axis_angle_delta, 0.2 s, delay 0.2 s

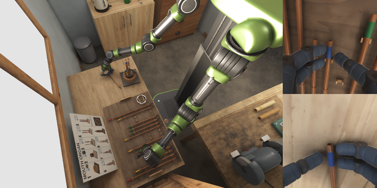R 657 -341 761, 8 4 -100, -91 -41 -9, 17, tips 0 -18 129, 12 17 130, -12 17 130. L 503 459 813, -1 18 -98, 11 -98 -18, 13, tips 0 16 146, 12 -14 146, -12 -15 146. Base. Camera 559 502 1911, -12 -43 -90, -96 28 0

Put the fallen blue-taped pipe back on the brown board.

right position: 0.0 0.0 -0.1; gripper: 0.7; thumb: 0.0 0.5 0.0; index: 0.0 -0.5 0.0; middle: 0.0 -0.5 0.0
left position: 0.0 0.0 0.0; gripper: 1.3; thumb: 0.0 0.0 -0.1; index: 0.0 0.0 0.0; middle: 0.0 -0.1 0.0
base: 0.0 0.0 0.0
